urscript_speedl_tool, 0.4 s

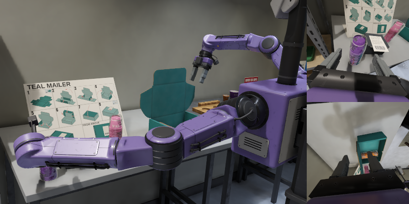R 251 295 1581, -28 93 -24, 65 0 -76, 56. L -325 427 882, -16 44 88, 98 0 18, 94. Base. Camera 1347, 1 26 96, 100 -5 0

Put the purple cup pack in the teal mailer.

speedl(in_tool([0.000, 0.000, 0.000, 0.00, 0.00, 0.00]), a=5) # right
rq_move(103) # right
speedl(in_tool([-0.014, -0.003, 0.093, 0.00, 0.00, 0.00]), a=5) # left
rq_move(1) # left
set_base([0.000, 0.000, 0.000])
